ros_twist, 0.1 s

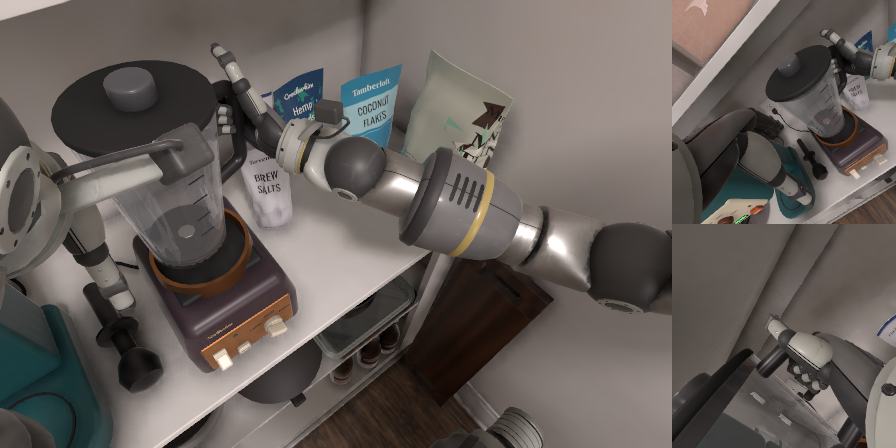R 700 131 353, 33 92 20, 94 -34 0, 0, tips 68 67 60, 17 35 54, 4 35 54, -8 32 50, -22 32 83. L 538 263 398, 0 0 -100, -100 0 0, 81, tips 13 10 103, 18 -89 104, 3 -89 105, -11 -90 102, -24 -88 86. Camera 312 223 652, 45 -36 -82, -61 -79 1

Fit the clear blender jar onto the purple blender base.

right_twist: {linear: {x: -0.010, y: 0.005, z: -0.064}, angular: {x: 0.00, y: 0.00, z: 0.00}}
right_gripper: {position: 0.000}
right_thumb: {thumb_x: 0.000, thumb_y: 0.000, thumb_z: 0.000}
right_index: {index_x: 0.000, index_y: 0.000, index_z: 0.000}
right_middle: {middle_x: 0.000, middle_y: 0.000, middle_z: 0.000}
right_ring: {ring_x: 0.000, ring_y: 0.000, ring_z: 0.000}
right_little: {little_x: 0.000, little_y: 0.000, little_z: 0.000}
left_twist: {linear: {x: 0.000, y: 0.000, z: 0.000}, angular: {x: 0.00, y: 0.00, z: 0.00}}
left_gripper: {position: 0.081}
left_thumb: {thumb_x: 0.000, thumb_y: 0.000, thumb_z: 0.000}
left_index: {index_x: 0.000, index_y: 0.000, index_z: 0.000}
left_middle: {middle_x: 0.000, middle_y: 0.000, middle_z: 0.000}
left_ring: {ring_x: 0.000, ring_y: 0.000, ring_z: 0.000}
left_little: {little_x: 0.000, little_y: 0.000, little_z: 0.000}
